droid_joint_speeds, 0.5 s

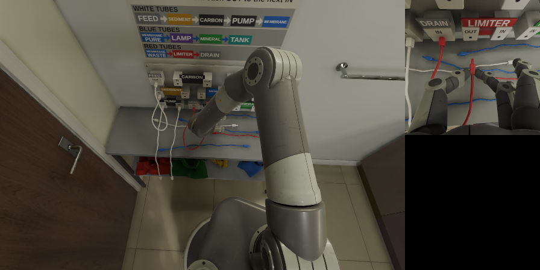R joints -25 61 24 108 65 -47 62, 565 385 899, 60 13 -79, 24 -97 2, 7, tips 0 -17 174, 30 96 176, 0 14 178, -30 94 176. Torso joints 928. Base. Head 22 60. Camera 3 181 1781, 47 19 -86, 37 -93 0

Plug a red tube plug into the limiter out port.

[0.01, 0.13, -0.05, -0.31, -0.06, 0.16, -0.19, 1.00, 0.000, 0.000, 0.000, 0.000, 0.000, 0.000, 0.000, 0.000, 0.000, 0.000, 0.000, 0.000, -0.002, 0.000, 0.000, 0.000, 0.00, 0.00]
